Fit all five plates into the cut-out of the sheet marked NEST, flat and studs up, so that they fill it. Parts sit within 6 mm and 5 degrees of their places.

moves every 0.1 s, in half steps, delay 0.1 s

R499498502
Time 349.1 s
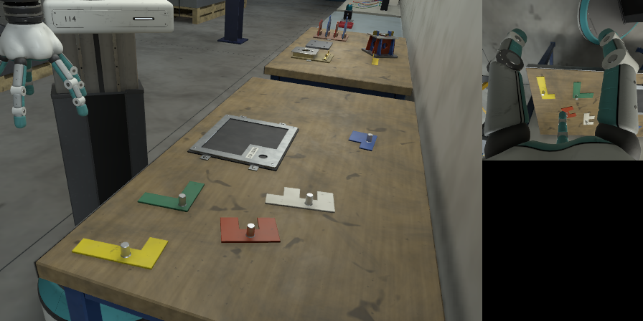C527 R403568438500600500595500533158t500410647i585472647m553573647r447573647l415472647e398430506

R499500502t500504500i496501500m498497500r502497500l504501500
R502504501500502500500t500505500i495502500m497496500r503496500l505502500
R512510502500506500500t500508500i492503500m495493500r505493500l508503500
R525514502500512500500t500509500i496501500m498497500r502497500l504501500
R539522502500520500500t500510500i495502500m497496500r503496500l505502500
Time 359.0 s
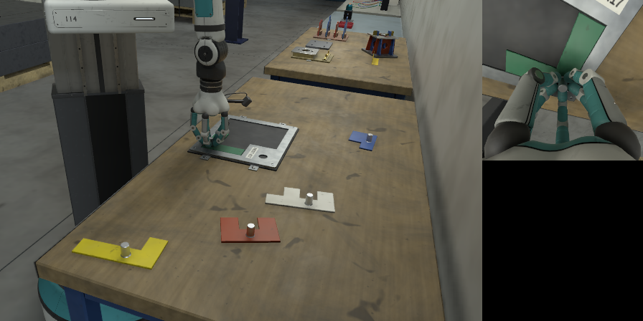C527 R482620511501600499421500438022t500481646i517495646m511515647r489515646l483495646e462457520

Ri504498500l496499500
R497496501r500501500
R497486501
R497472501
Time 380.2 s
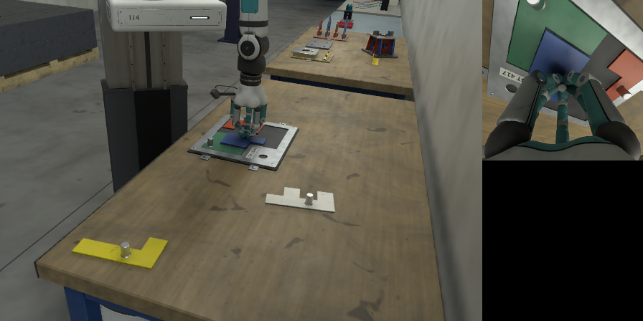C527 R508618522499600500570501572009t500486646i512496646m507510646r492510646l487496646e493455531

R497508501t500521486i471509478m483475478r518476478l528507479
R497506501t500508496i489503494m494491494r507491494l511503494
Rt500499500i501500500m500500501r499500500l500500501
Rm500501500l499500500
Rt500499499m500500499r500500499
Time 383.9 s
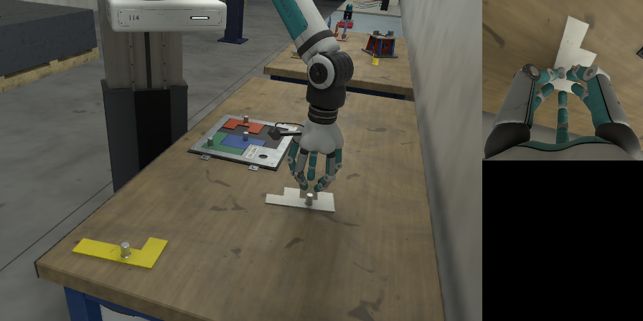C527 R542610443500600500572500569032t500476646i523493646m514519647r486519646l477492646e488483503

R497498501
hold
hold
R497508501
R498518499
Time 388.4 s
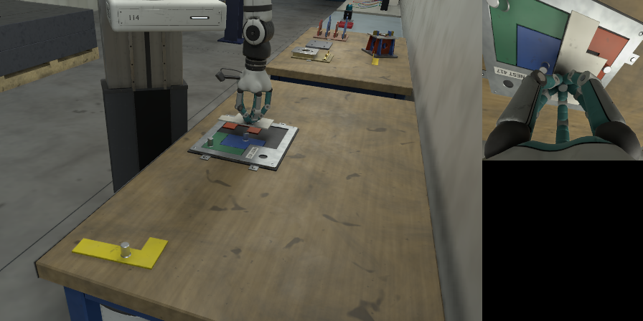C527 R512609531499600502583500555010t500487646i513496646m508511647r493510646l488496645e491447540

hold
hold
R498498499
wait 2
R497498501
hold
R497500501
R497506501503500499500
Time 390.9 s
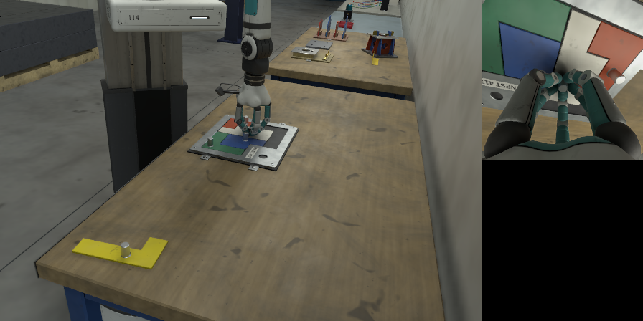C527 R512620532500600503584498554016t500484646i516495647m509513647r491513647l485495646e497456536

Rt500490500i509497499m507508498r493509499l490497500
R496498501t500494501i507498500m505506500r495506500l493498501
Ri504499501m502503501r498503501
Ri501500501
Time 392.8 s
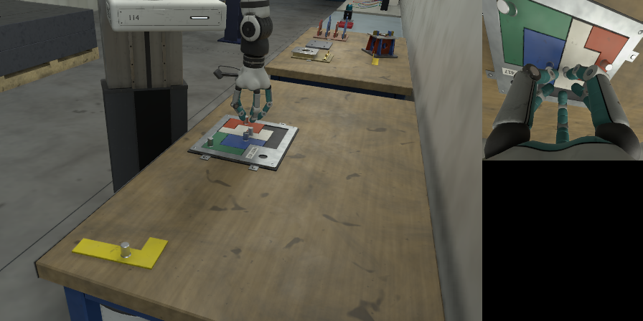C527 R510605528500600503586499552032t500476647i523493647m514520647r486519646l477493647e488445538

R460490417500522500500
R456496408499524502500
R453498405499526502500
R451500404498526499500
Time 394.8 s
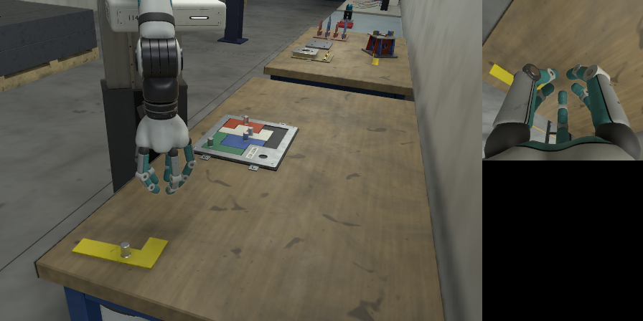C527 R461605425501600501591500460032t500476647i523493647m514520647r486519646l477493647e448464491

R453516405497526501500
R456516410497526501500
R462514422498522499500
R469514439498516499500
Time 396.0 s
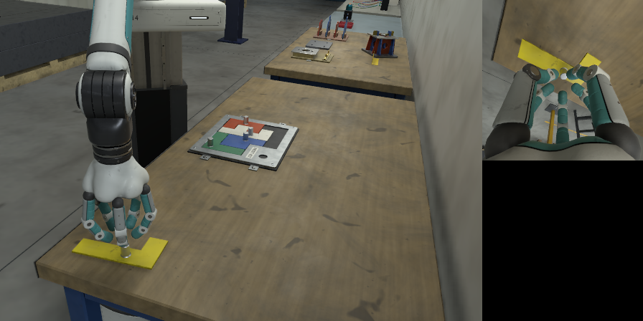C527 R447611396500600500578500437032t500476647i523493647m514520647r486519646l477493647e439490480

R501518503
R502528501
R502530501t500502500i498500500m498498500r501499500l502500500
R499528502t500505500i495501500m496495500r503496500l505501500
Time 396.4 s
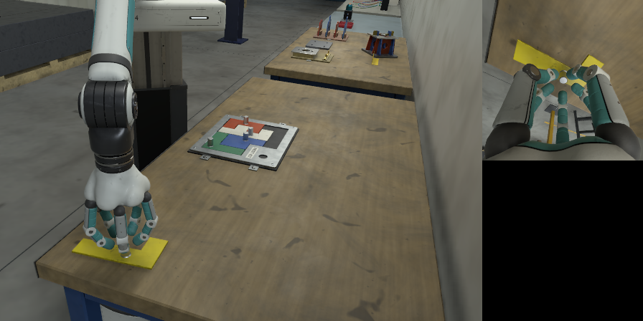C527 R448616396500600500578500437032t500476647i523493647m514520647r486519646l477493647e439493479

R499520502
R499514504t500505500i495502500m496495499r503496500l505502500
R499506502t500505500i495502500m496495499r503496500l505502500
Rt500505500i495502500m497495500r503496500l505502500
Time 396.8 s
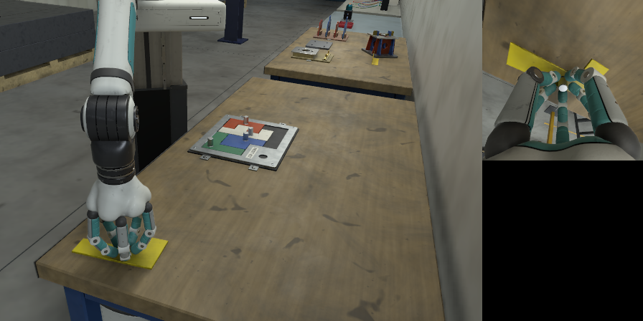C527 R448621396500600500578500437021t500481647i518494647m510515647r489515647l482494647e440498479

Rt500505500i495502500m497496500r503496500l506502500
Rt500505500i495502500r503496500l506502500
Rt500500499m500500499r503495499l501500499
R499500502t500511494i485505491m490486490r509487491l516505490
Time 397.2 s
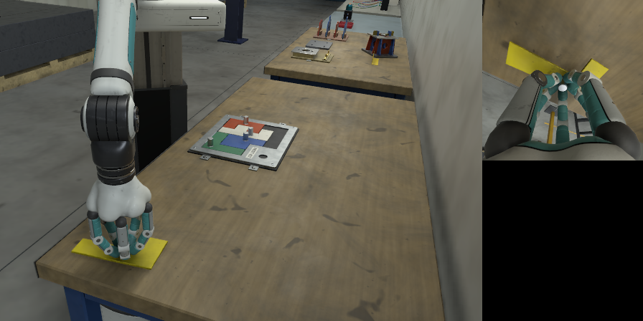C527 R448620396500600500578500437014t500485648i514495648m509512648r491512648l486496648e440498479

Rt500521485i471509477m482474477r517476478l529509477
Rt500529479i463512465m477467466r522469466l538512466
Rm478469467r522470467
Ri465511468m478469468r522471468
R501496503t500527480
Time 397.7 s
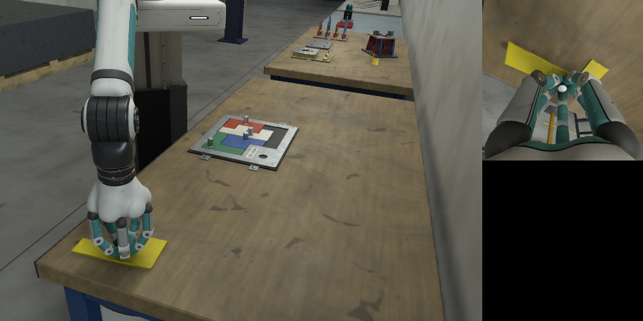C527 R448621396500600500578500437010t500486646i512496646m507510646r492510646l487496646e440498479

hold
hold
hold
R499484504
R501468504
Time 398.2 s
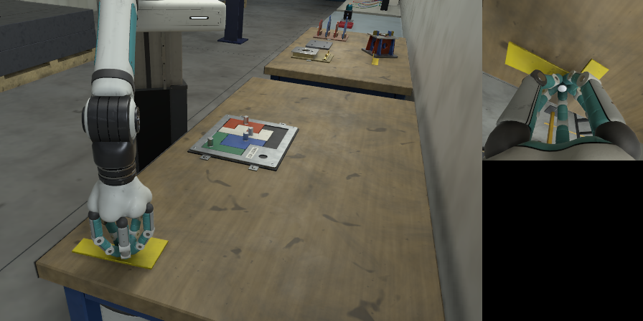C527 R448621396500600500578500437010t500486646i512496646m507510646r492510646l487496646e440497479

R505450512500498500500
R513440525500492500500
R526436544500486500500
R538442565500482500500
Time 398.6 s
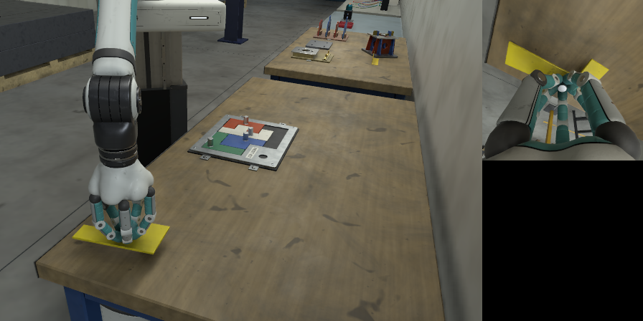C527 R450610400500600500580500441010t500486646i512496646m507510646r492510646l487496646e441483482

R547462583500476500500
R554480591502472501500
R558492594502472501500
R558496594500472500500m479470469l537511467
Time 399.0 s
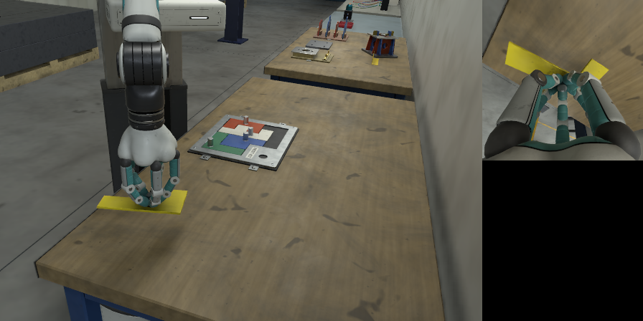C527 R460603415500600500589500454010t500486646i512496646m507510646r492510646l487496646e446470488

R555498596501472498500
R555498596503470499500
R557498596502470501500
R557498596500472500500
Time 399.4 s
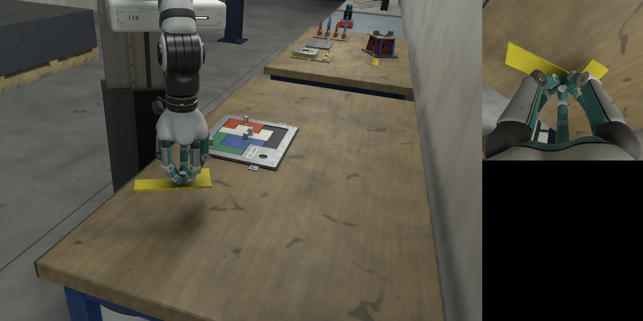C527 R472603435500600500597500474010t500486646i512496646m507510646r492510646l487496646e453460495

R555496596500472500500
R555496596502472501500
R556498594502472501500
R556498594500472500500
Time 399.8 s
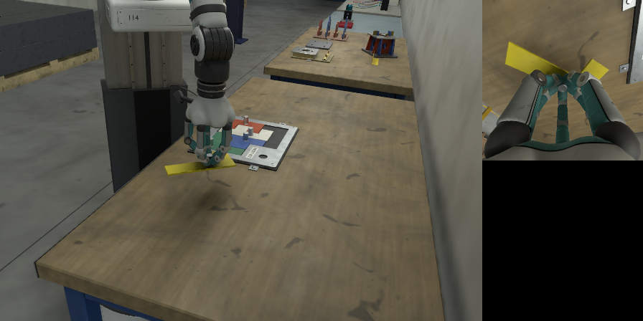C527 R487603459499600499600501498010t500486646i512496646m507510646r492510646l487496646e465452506

R555498596501472498500
R555496596503472499500
R553498595502470501500
R556498594500470500500i464511467m479470470l537510467
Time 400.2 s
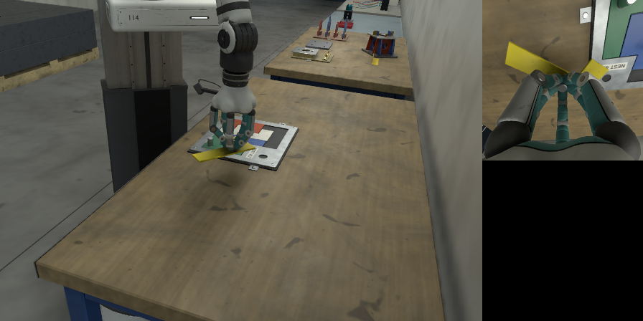C527 R498603477499600500599501517010t500486646i512496646m507510646r492510646l487496646e471449513

R555498596501472498500
R555498596501472498500
R556502594502472501500
R556506594502472501500
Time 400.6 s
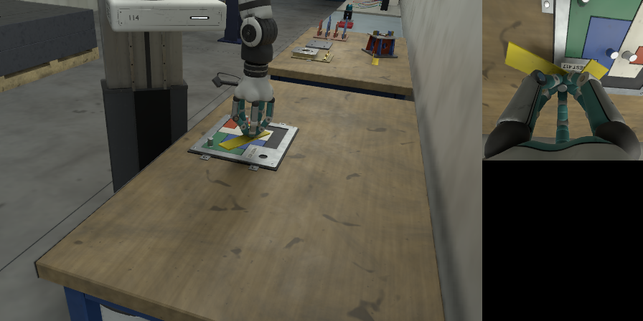C527 R511603497499600499593501538010t500486646i512496646m507510646r492510646l487496646e480447524

R556508594500472500500
R554510593501472498500
R552512591503472499500
R550512586502474501500
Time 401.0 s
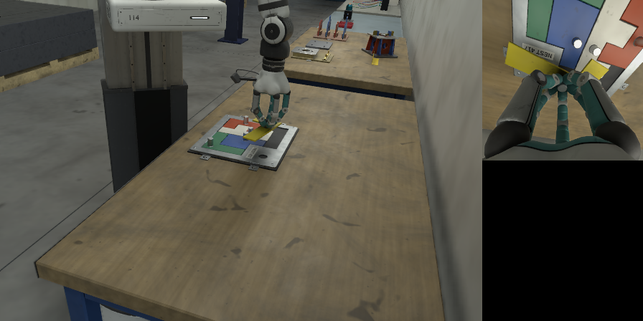C527 R524605517499600499582502557010t500486646i512496646m507510646r492510646l487496646e490448536

R540512570500478500500
R529510554501484498500
R515506532503490499500
R508502515
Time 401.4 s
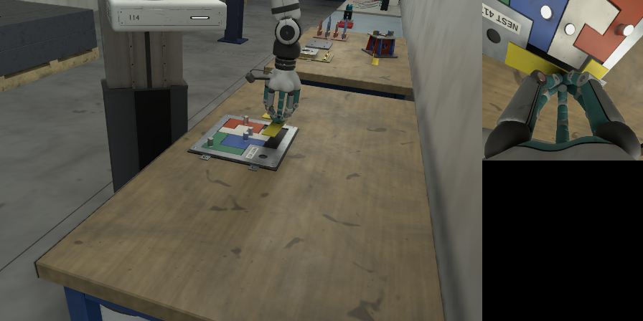C527 R533609533499600499572502569010t500486646i512496646m507510646r492510646l487496646e497451545

hold
hold
R498498499
hold
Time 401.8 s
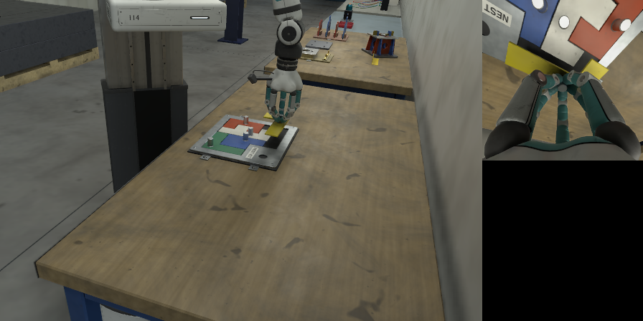C527 R534609535499600500571501571010t500486646i512496646m507510646r492510646l487496646e497452546

hold
hold
hold
R496498501
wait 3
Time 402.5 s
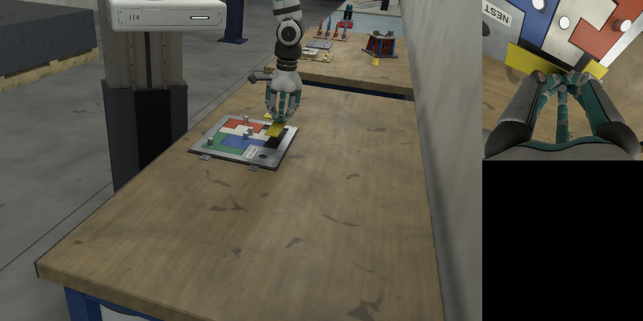C527 R534609534499600500571501571010t500486646i512496646m507510646r492510646l487496646e497452546

R498504499
R498514499498498499500
R497524501i464510466m479471471r522470467l537509467
R497526501
R496524501
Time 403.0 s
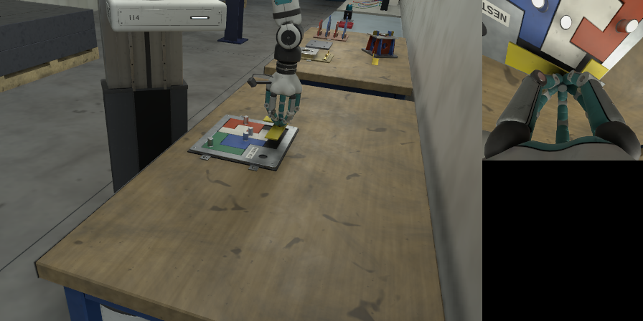C527 R534613534499600499570501571010t500486646i512496646m507510646r492510646l487496646e499455546

R498520499
R497516501
R497512501
R497508501
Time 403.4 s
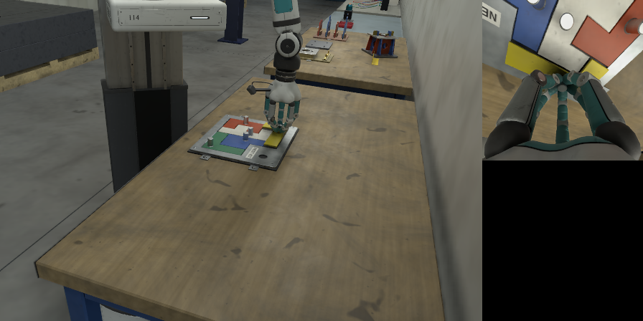C527 R534618534499600499570501571010t500486646i512496646m507510646r492510646l487496646e502459545

R497506501t500521486i471508476m484477480r518476477l530507477
R497504501t500508496i489503494m494491495r507491494l511503494
R497502501t500499500i500500501m500501500r499500500l499500500
Ri501500500
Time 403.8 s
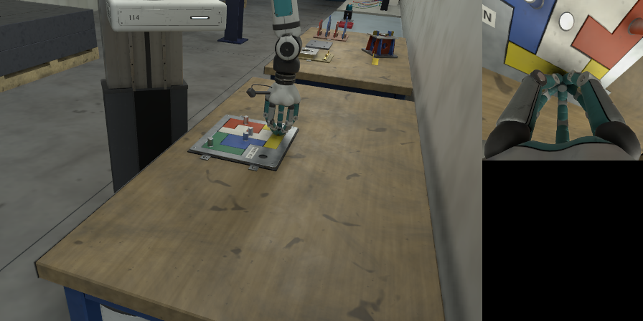C527 R534620534499600499570501571010t500486646i513496646m507510646r492510646l487496647e503460544

Rt500500499m500501499r500500499
R498500499t500500499i500500499m500500499r500500499l500500499
R498498499t500498499i502499499m502502499r499502499l498499499
Rt500493500i507498499m505506500r496506500l493498499
Rt500490500i510497499m507509500r494509500l491497499
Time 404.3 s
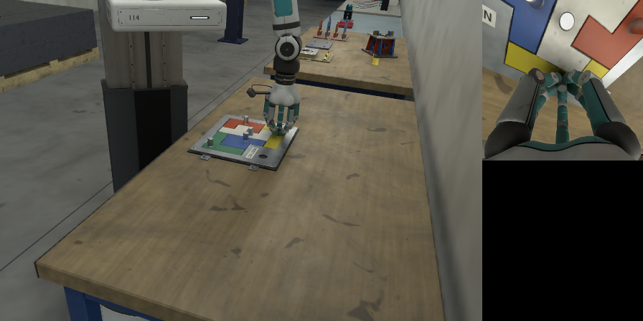C527 R534620534499600499570501571016t500483646i515495647m509513646r490513646l484495646e503460544

Rt500493501i508498500m505506501r496507501l493498500
Rt500498501i504499501r498504501l497499501
R497494501t500499501i503499501m502502501r498502501l497499501
R497484501t500497500i503499500m502503500r498503500l497499500
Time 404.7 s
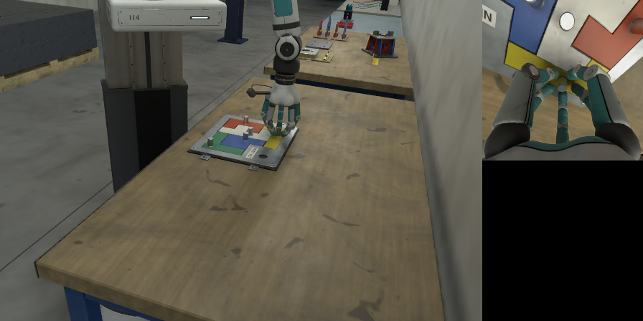C527 R534620534499600499570501571033t500475647i523493646m514519646r486520646l477493646e503460544

R497472501i503499500l497499500
R496452501
R496434501r499501500
R490420499501500498500
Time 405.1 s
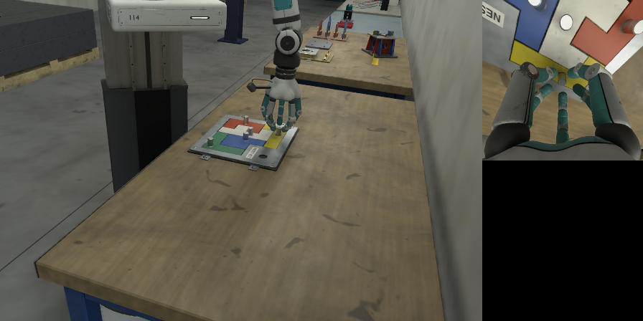C527 R534612534499600499570501571039t500472647i526492646m516522646r484522647l474492646e498452546

R482414496
R473414493
R468420489
R466434489
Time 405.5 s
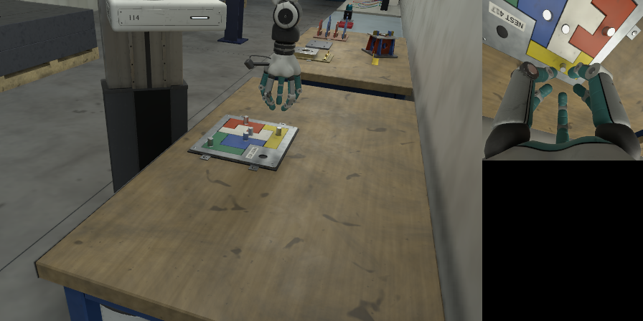C527 R531596533500600499570500571039t500472647i526492646m516522646r484522647l474492646e488442548

R469448492502500501500
R478468495
R489486496
hold
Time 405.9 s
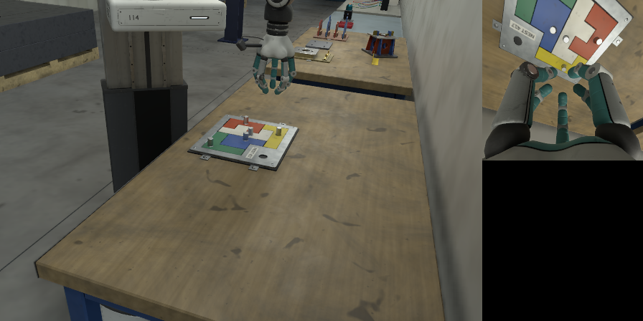C527 R525584531500600500570500571039t500472647i526492646m516522646r484522647l474492646e477433549

hold
hold
hold
hold
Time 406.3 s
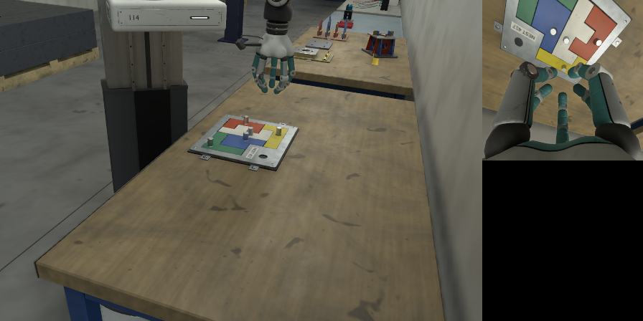C527 R525585531500600500570500571039t500472647i526492646m516522646r484522647l474492646e477433549

hold
hold
hold
hold
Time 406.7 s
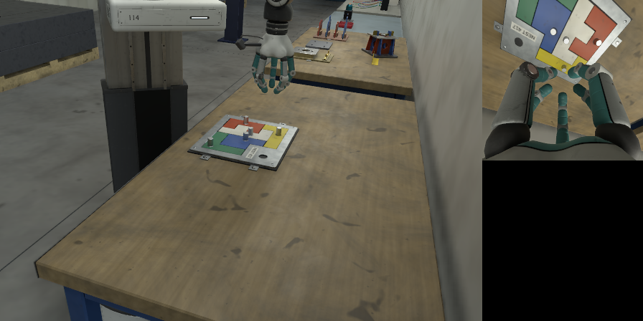C527 R525585531500600500570500571039t500472647i526492646m516522646r484522647l474492646e477433549

hold
hold
hold
hold
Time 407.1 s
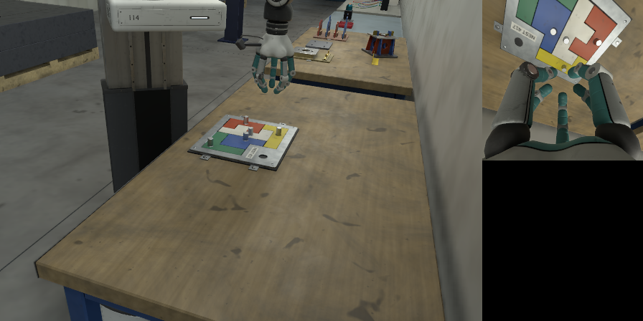C527 R525585531500600500570500571039t500472647i526492646m516522646r484522647l474492646e477433549

done
